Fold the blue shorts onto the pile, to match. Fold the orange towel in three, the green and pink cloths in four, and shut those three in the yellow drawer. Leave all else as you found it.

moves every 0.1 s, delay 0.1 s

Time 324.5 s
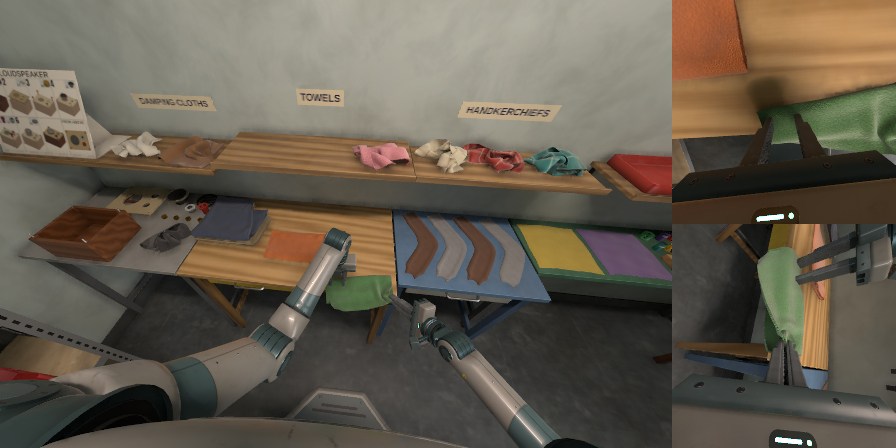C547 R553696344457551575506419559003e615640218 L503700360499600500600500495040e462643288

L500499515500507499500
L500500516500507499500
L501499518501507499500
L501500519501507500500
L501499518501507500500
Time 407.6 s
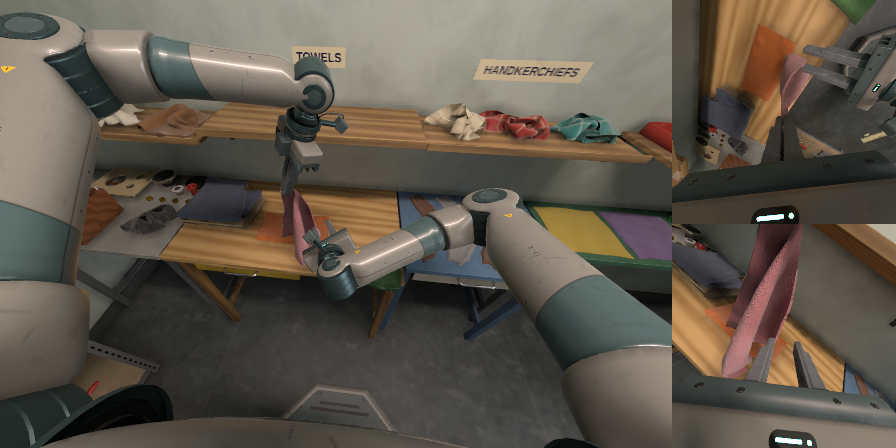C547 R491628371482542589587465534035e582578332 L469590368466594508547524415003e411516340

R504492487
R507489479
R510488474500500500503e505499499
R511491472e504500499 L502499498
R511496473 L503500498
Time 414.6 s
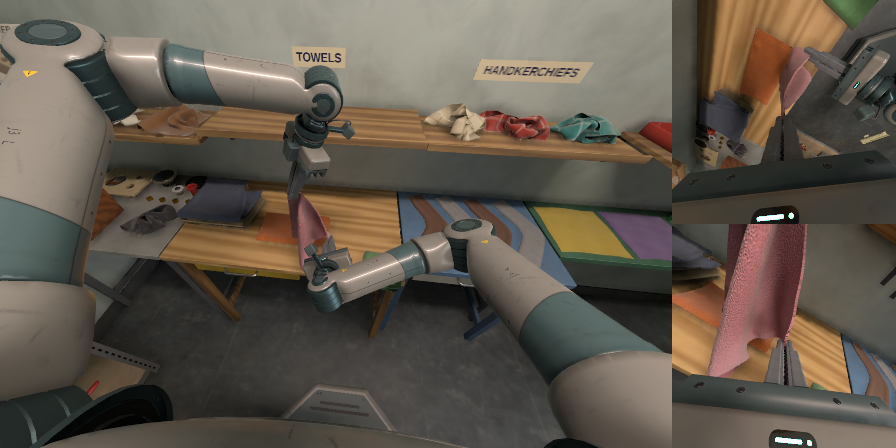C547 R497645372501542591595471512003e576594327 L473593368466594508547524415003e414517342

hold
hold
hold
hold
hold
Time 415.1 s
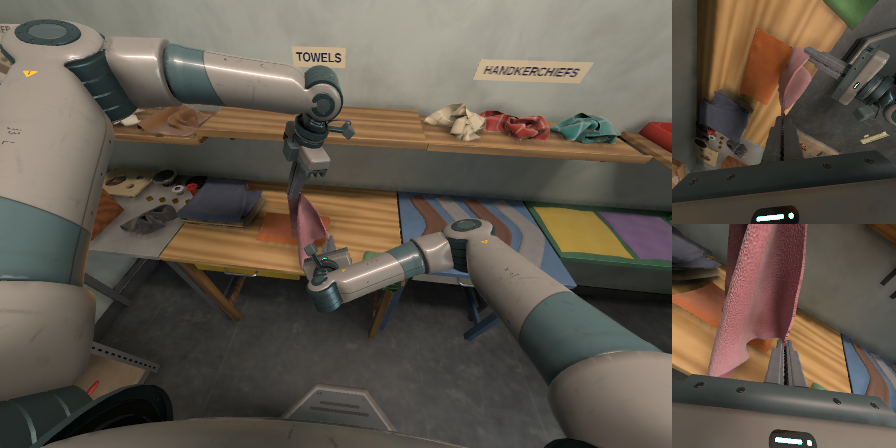C547 R497645372501542591595471512003e576594327 L473593368466594508547524415003e414517342

hold
hold
hold
R497495494497497497500 L493500497501505499500
R494491490494493493500 L485500496502511497500
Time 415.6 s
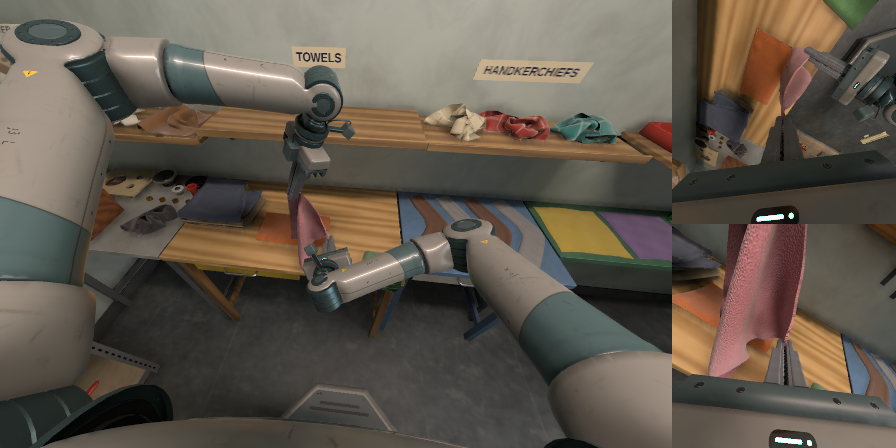C547 R497645372501542591595471512003e576594327 L473593368466594508547524415003e414517342

R493486487491490490500 L478500494503515496500
R493484486490489488500 L476500494503517495500
R497483487489489488500e506468512 L478500494503516496500
R501482488488488488500 L481500495503514497500
R505482490488488487500 L483500495503513498500
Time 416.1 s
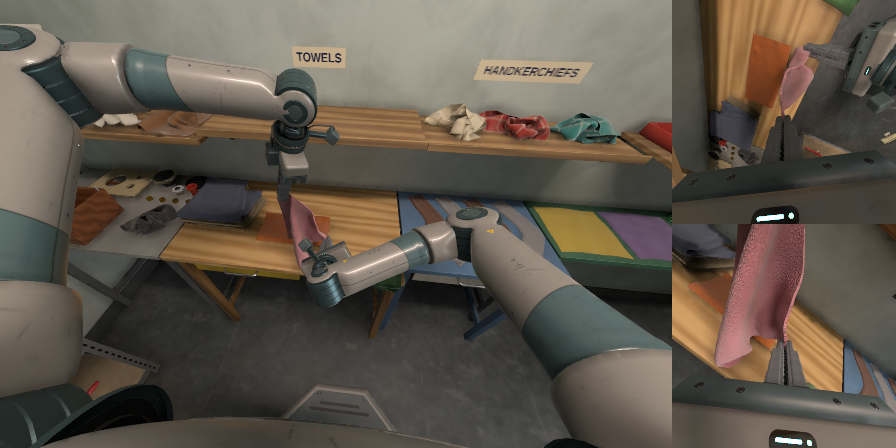C547 R495640368497552586589462526003e577587330 L466594367473595517532526409003e402519338

R507481490488487487500 L484500496503513498500
R508480490488487487500 L485500496502513497500
R509478490488487487500 L486499496502512497500
R510477491489488487500 L487499495502511497500
R510476491489489488500e512458506 L488499495502510498500
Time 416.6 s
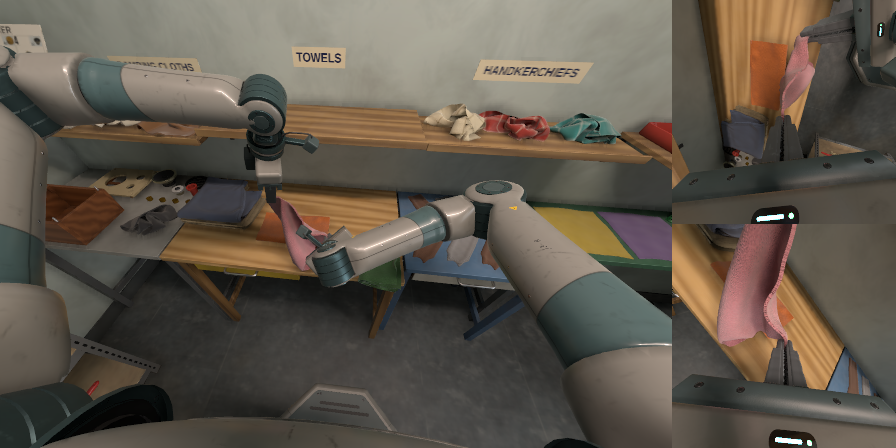C547 R497633364493566575575453547003e582572334 L459594365480595524517528406003e390521332

R511475492489489488500e512456505 L489499496502509498500
R511473492489489488500 L491499497502508499500
R512472492489489488500 L491499497502508499500e482501488
R511472492489489488500 L491499496502507499500e484503489
R511471493489489488500 L492499496502508498500e484503488
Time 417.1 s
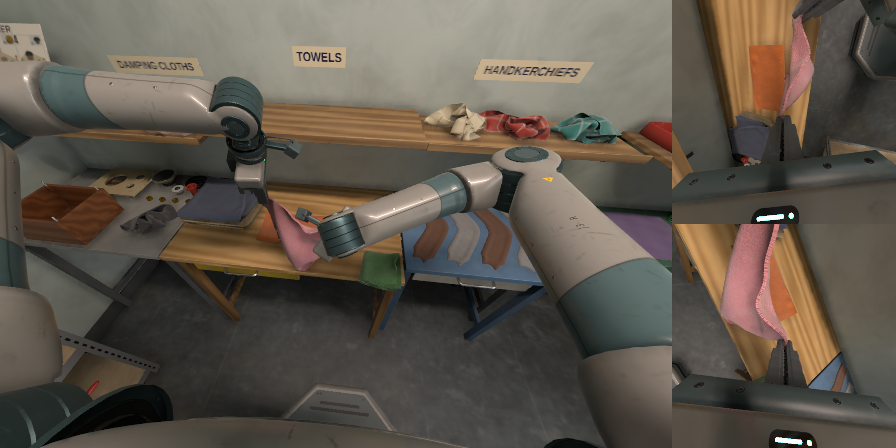C547 R502622361495578563556450566003e587552336 L454594364487595529505530405003e380522325

R510471493489489489500 L492500496502507498500
R509468494489489489500 L493500497502507498500
R508466494489488489500 L493499498501506499500
R506462494489488488500 L493499498501505499500
R506461494490488488500 L493499498501505499500
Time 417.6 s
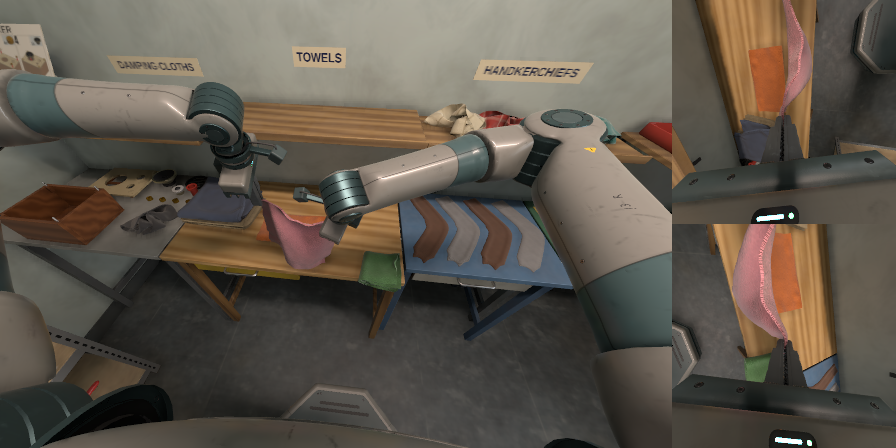C547 R505612359499586551539453579003e589540335 L451595363492594532498532405003e375524322

R505461495490489488500 L494499498501505499500
R505464494490489488500 L495499497501505499500
R504471494489489489500 L496499497501505499500
R503478493490489489500 L497499496501504499500
R502487492492492492500 L499500494501503499500
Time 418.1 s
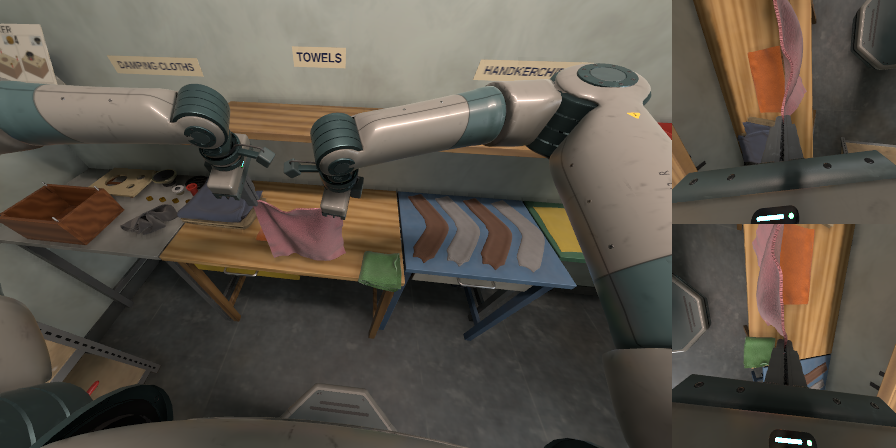C547 R507597357507592538517462591003e586525334 L448595363495594534492533406003e369526317

R501493489 L499500492
R500498486 L500501488
R500500482e496497500 L500501484
R499501479e496497500 L499502479
R499503476 L498503476
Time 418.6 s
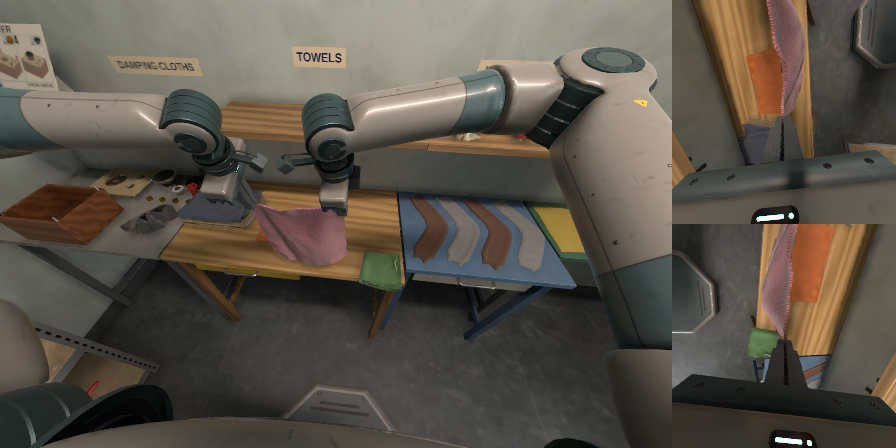C547 R507595354510594533510466593003e584523334 L447595360497594535491534407003e368526316

R498505474 L498504473
R498506474 L498504473
R499505480 L499503479
hold
hold
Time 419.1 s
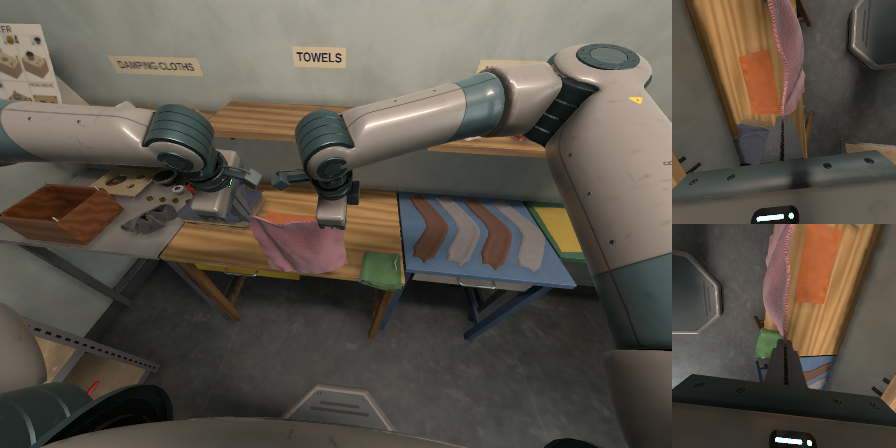C547 R506597344510594533510466593003e582522334 L446597350497594535491535407003e365527313

hold
hold
hold
hold
hold
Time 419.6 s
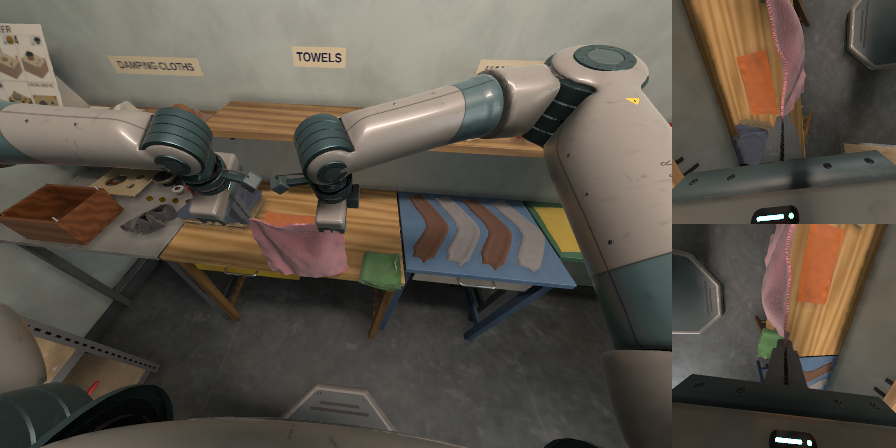C547 R506597344511594533510466594003e582522334 L446597350497594534491534406003e365527313

hold
hold
hold
hold
hold
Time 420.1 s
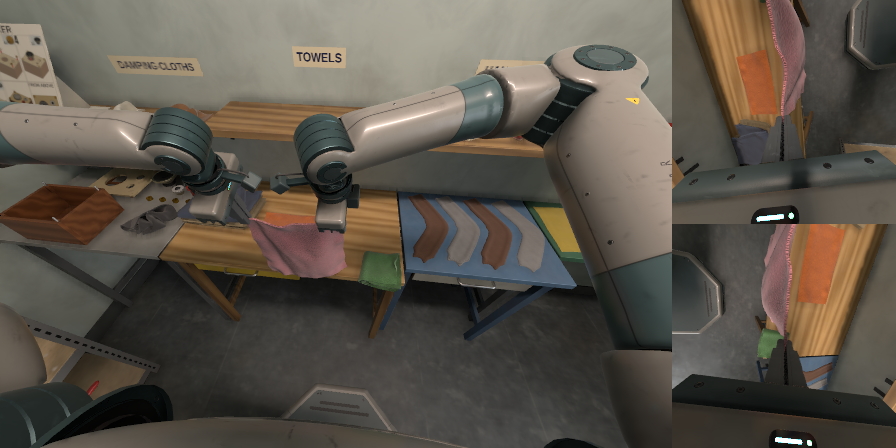C547 R506597344511594533510466594003e582522334 L446597350497594534491534406003e365527313

hold
hold
hold
hold
hold
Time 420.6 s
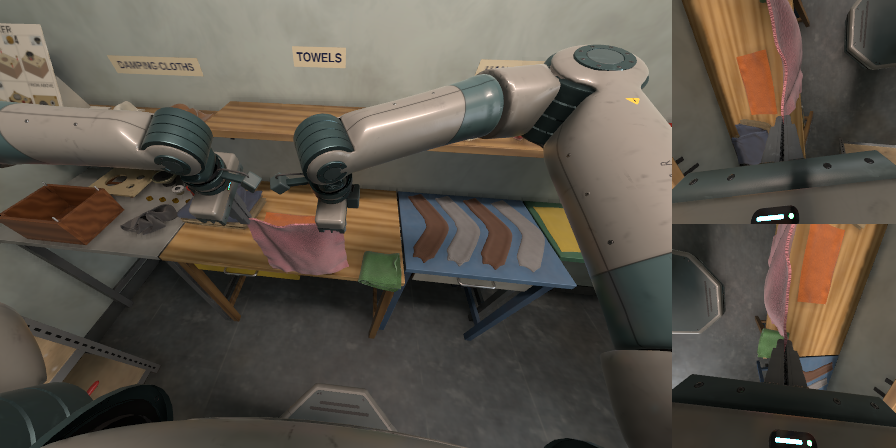C547 R506597344511594533510466594003e582522334 L446597350497594534491534406003e365527313

hold
hold
hold
hold
hold
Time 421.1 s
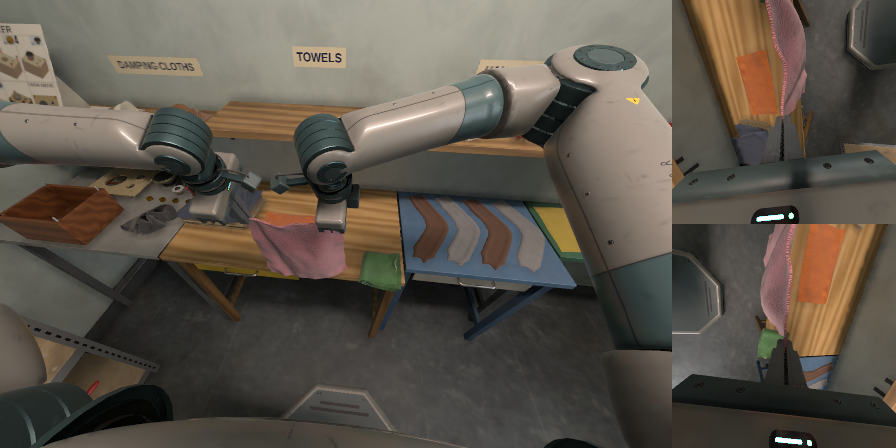C547 R506597344511594533510466594003e582522334 L446597350497594534491534406003e365527313

hold
hold
hold
hold
hold
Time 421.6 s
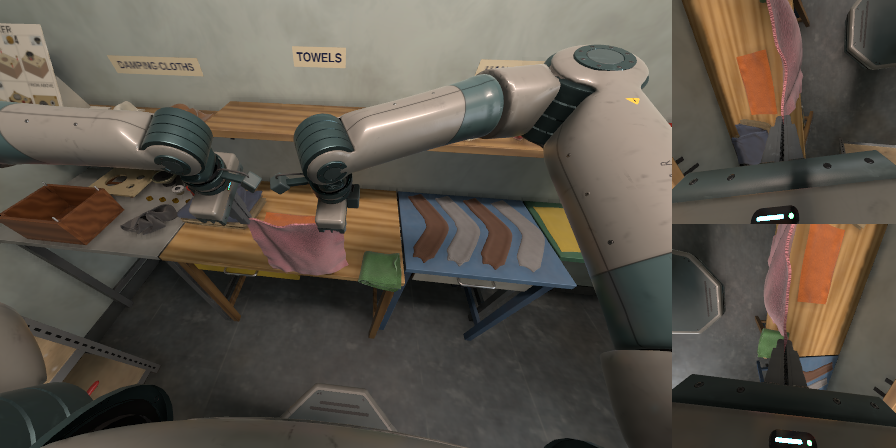C547 R506597344511594533510466594003e582522334 L446597350497594534491534406003e365527313

hold
hold
hold
hold
hold
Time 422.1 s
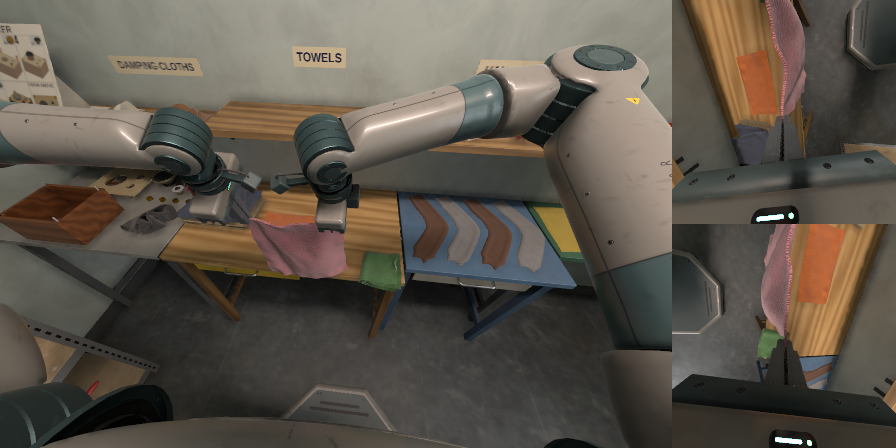C547 R506597344511594533510466594003e582522334 L446597350497594534491534406003e365527313

hold
hold
hold
hold
hold
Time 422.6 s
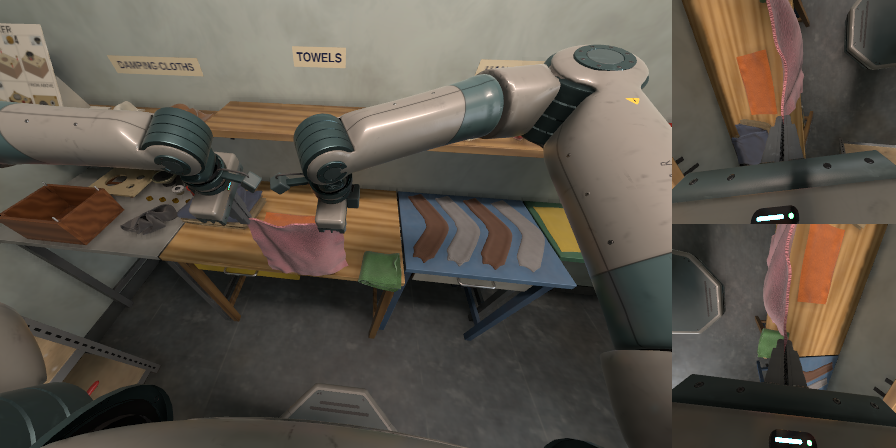C547 R506597344511594533510466594003e582522334 L446597350497594534491534406003e365527313

hold
hold
hold
hold
hold
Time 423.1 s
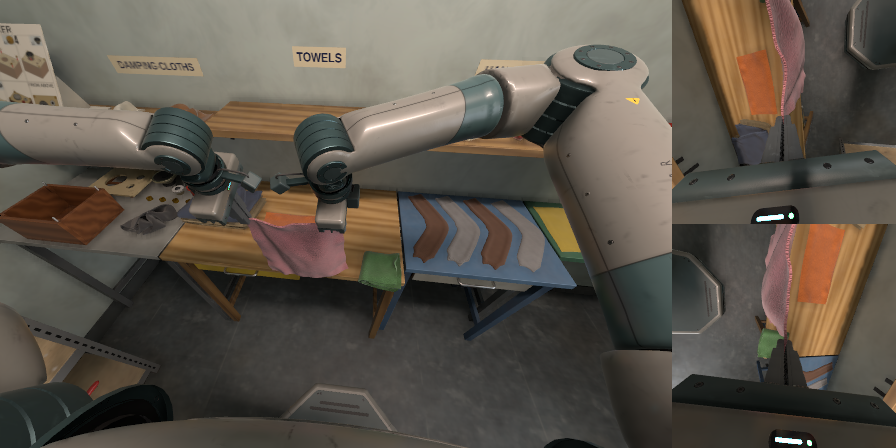C547 R506597344511594533510466594003e582522334 L446597350497594534491534406003e365527313

hold
hold
hold
hold
hold
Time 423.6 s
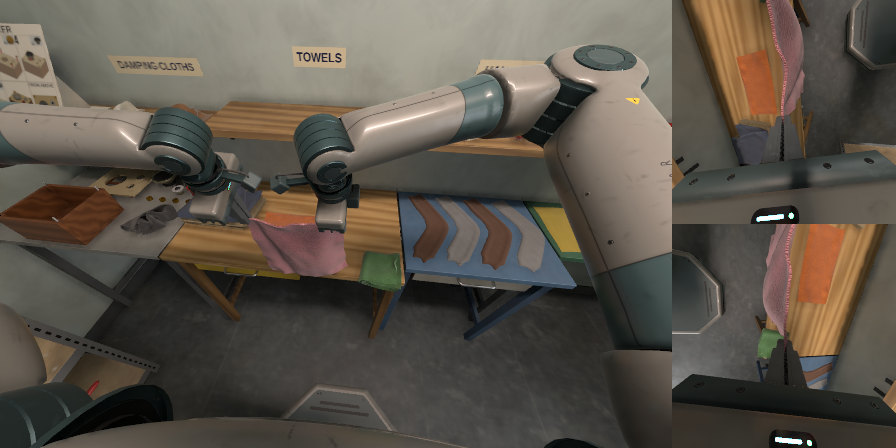C547 R506597344511594533510466594003e582522334 L446597350497594534491534406003e365527313

hold
hold
hold
hold
R499500492498499500500 L498500492498501501500
R497501485496499500500 L496501486496501501500
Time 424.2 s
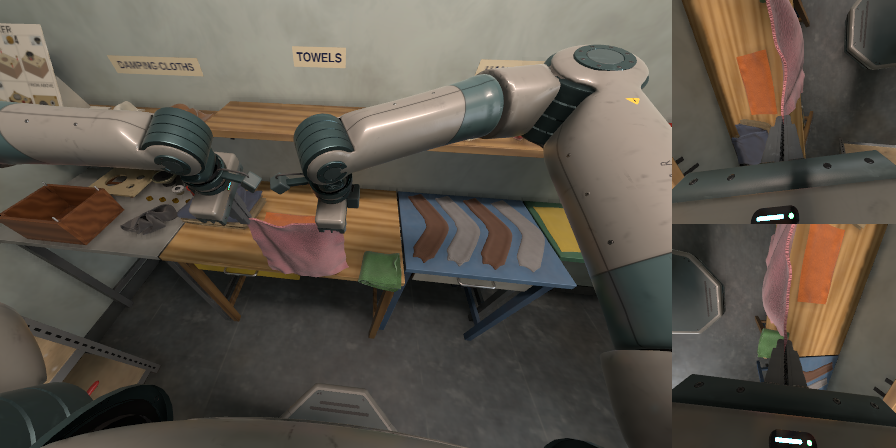C547 R506597343511594533510466594003e581522334 L446597349497594534490534406003e365527313

R496504481495500501500 L494504481495500501500
R496507481494500501500 L493506481494500501500
R497510484493500501500 L494509484494500501500
R498512487493500501500 L496512488494500501500e498503499
R499518491 L499518491495500501500
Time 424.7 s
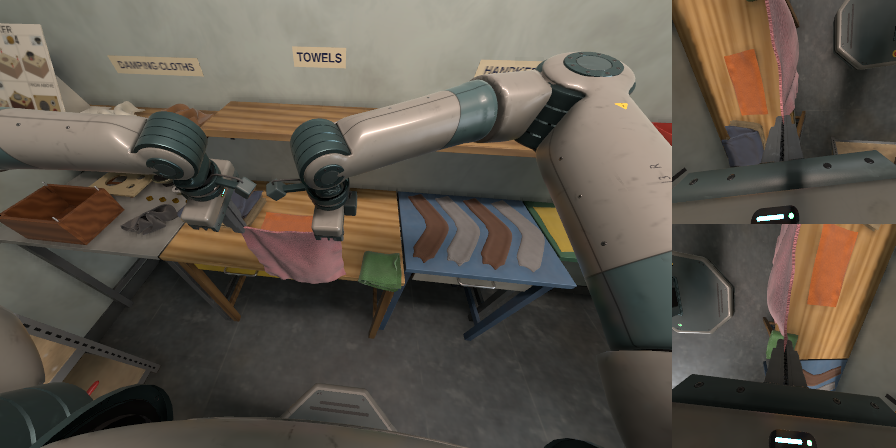C547 R504600338510596526510473596003e580524335 L444600344496596528490527404003e364528312

R500525494 L500525494
R501533495 L501533495
R501539496 L500538496
R501538497 L500538497
R501535498 L501534498
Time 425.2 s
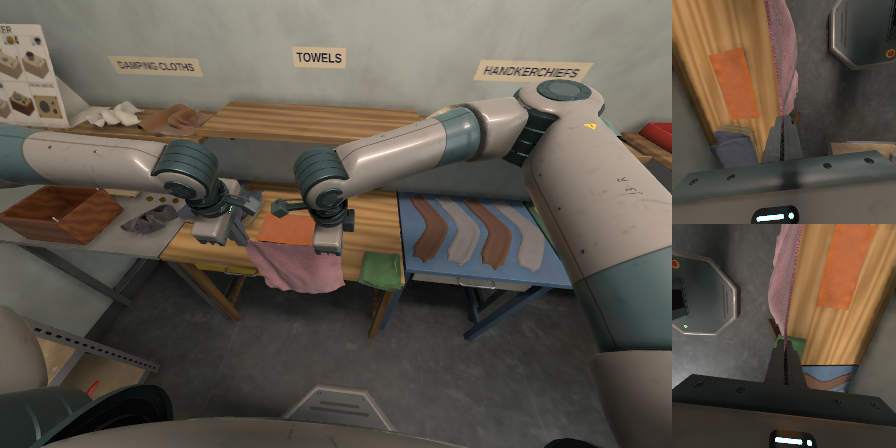C547 R504612336510597523510476597003e579532336 L443612342495597524490524403003e364533313

R501526502501499500500 L502525503502501500500
R502518508502500500500 L502517508503501500500
R503511516503500500500 L503511516504501499500
R503507524504500500500 L504507524504500499500e505505505
R504506530504500500500e504501499 L504506530504500499500e505502506
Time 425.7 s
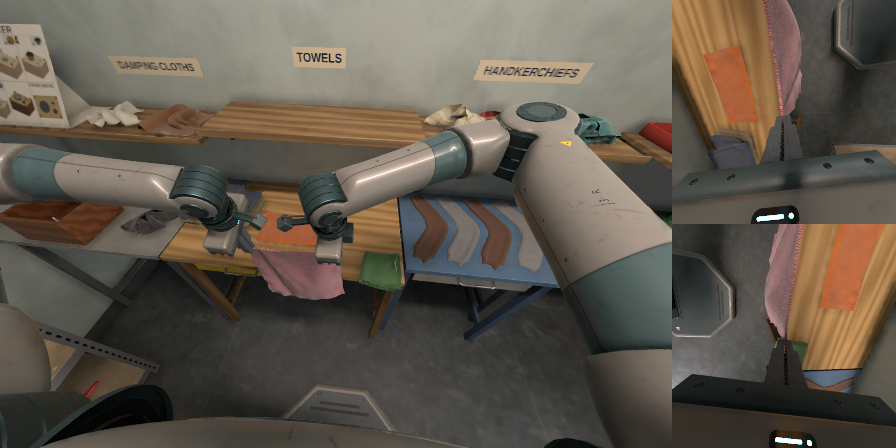C547 R504621339510596525510474596003e579539337 L444621345496596527490526404003e364540315

R504506533505500500500 L504506533505500500500
R505509535505500499500 L504509534505500500500
R505511535506500499500 L505511535506500500500
R505514536507499499500 L505514537507500499500
R505517538507499500500 L505517538507500499500
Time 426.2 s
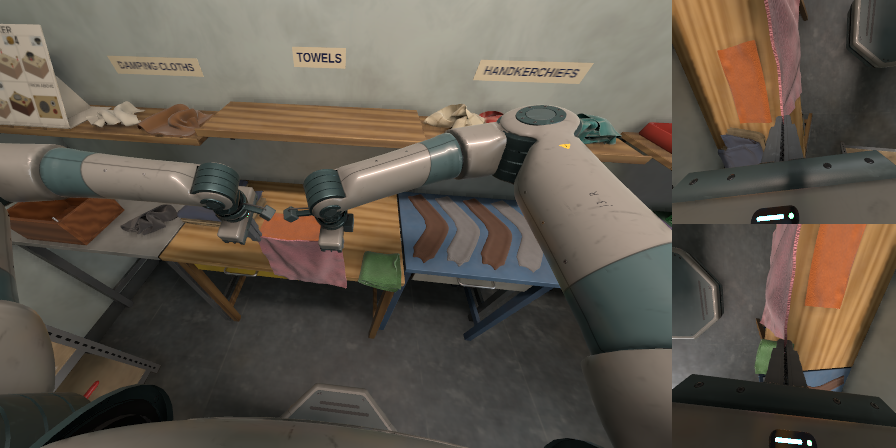C547 R505625354511594532510467594003e580541337 L445625360496594533490533406003e368542318

R506519540507499500500 L505519539507501499500
R506520540507500500500 L505520540507501499500e511513511
R506520539507500500500 L505520539507501499500e512512512
R505520537507500499500 L505519538507500499500
R505520535506500499500 L505519535507500500500
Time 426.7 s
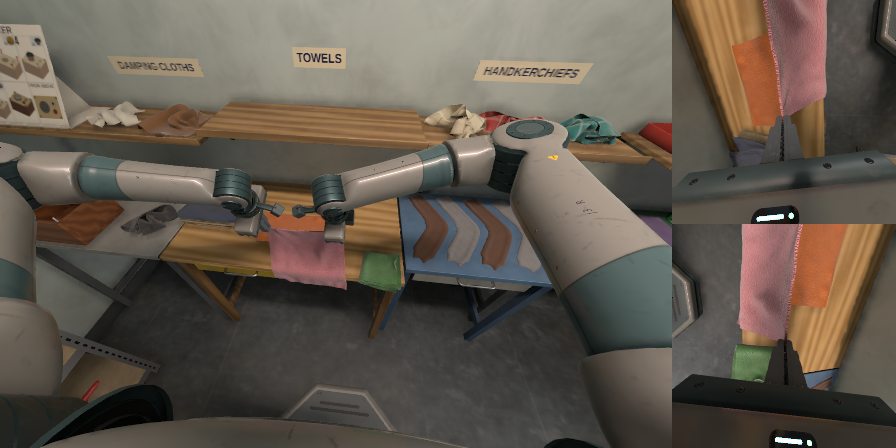C547 R507633368511591539510460591003e581546337 L447633374497591540490540409003e371546321

R504518533506500499500 L504518533506500500500
R504517532506500500500e497513500 L504518531505500500500
R504518530505499500500e496513500 L504517530505500499500
R504518529505499500500e496513500 L504517529505500499500
R504518528505499500500e495514500 L504517528505500499500
